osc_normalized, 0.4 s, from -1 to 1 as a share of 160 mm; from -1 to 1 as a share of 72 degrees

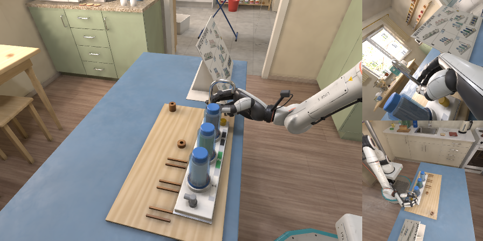R 618 -344 112, 89 44 -12, 45 -90 2, 6, tips 22 54 176, 33 81 177, 9 81 177, -14 61 80, -31 59 72. Base. Camera 543 294 606, 22 -72 -66, -96 -28 -2

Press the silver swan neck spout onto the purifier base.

[-0.001, 0.000, -0.003, 0.000, 0.000, 0.000, 0.83, -0.020, -0.217, 0.088, 0.016, 0.106, 0.034, 0.006, 0.115, 0.047, 0.008, -0.002, 0.002, -0.011, 0.003, -0.003, 0.000, 0.000, 0.000]
